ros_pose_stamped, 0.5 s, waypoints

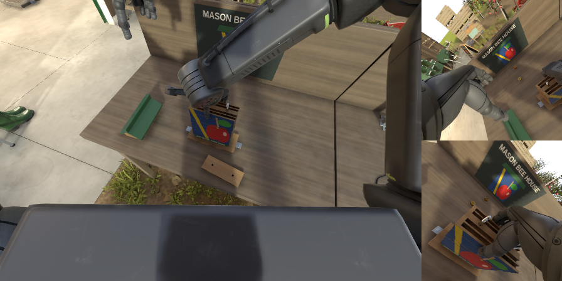R 445 4 184, 0 0 -100, 95 -32 0, 53, tips 13 5 105, 17 71 105, 3 71 105, -11 71 102, -23 70 91. L 484 153 401, 0 0 -100, -93 37 0, 73, tips 13 4 104, 18 -82 106, 4 -82 106, -10 -82 102, -23 -82 88. Base. Camera 119 2 566, 47 0 -88, 1 -100 0
right_pose: {position: {x: 0.4446, y: 0.0044, z: 0.1839}, orientation: {x: 0.811, y: 0.585, z: -0.001, w: 0.000}}
right_gripper: {position: 0.0530}
right_thumb: {thumb_x: 0.0126, thumb_y: 0.0051, thumb_z: 0.1047}
right_index: {index_x: 0.0171, index_y: 0.0707, index_z: 0.1053}
right_middle: {middle_x: 0.0034, middle_y: 0.0708, middle_z: 0.1055}
right_ring: {ring_x: -0.0106, ring_y: 0.0707, ring_z: 0.1022}
right_little: {little_x: -0.0231, little_y: 0.0699, little_z: 0.0915}
left_pose: {position: {x: 0.4842, y: 0.1527, z: 0.4009}, orientation: {x: 0.563, y: -0.827, z: -0.002, w: 0.000}}
left_gripper: {position: 0.0732}
left_thumb: {thumb_x: 0.0129, thumb_y: 0.0038, thumb_z: 0.1045}
left_index: {index_x: 0.0181, index_y: -0.0822, index_z: 0.1057}
left_middle: {middle_x: 0.0036, middle_y: -0.0819, middle_z: 0.1055}
left_ring: {ring_x: -0.0104, ring_y: -0.0822, ring_z: 0.1024}
left_little: {little_x: -0.0230, little_y: -0.0825, little_z: 0.0885}
base: {forward: 0.0000, left: 0.0000, turn_left: 0.000}

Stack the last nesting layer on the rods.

right_pose: {position: {x: 0.4446, y: 0.0043, z: 0.1819}, orientation: {x: 0.811, y: 0.584, z: -0.001, w: 0.000}}
right_gripper: {position: 0.0681}
right_thumb: {thumb_x: 0.0126, thumb_y: -0.0031, thumb_z: 0.1046}
right_index: {index_x: 0.0171, index_y: 0.0804, index_z: 0.1052}
right_middle: {middle_x: 0.0034, middle_y: 0.0803, middle_z: 0.1055}
right_ring: {ring_x: -0.0107, ring_y: 0.0809, ring_z: 0.1022}
right_little: {little_x: -0.0231, little_y: 0.0808, little_z: 0.0895}
left_pose: {position: {x: 0.4841, y: 0.1528, z: 0.4009}, orientation: {x: 0.563, y: -0.827, z: -0.002, w: 0.000}}
left_gripper: {position: 0.0733}
left_thumb: {thumb_x: 0.0129, thumb_y: 0.0045, thumb_z: 0.1044}
left_middle: {middle_x: 0.0036, middle_y: -0.0820, middle_z: 0.1055}
left_ring: {ring_x: -0.0103, ring_y: -0.0822, ring_z: 0.1024}
left_little: {little_x: -0.0231, little_y: -0.0825, little_z: 0.0884}
base: {forward: 0.0000, left: 0.0002, turn_left: 0.000}
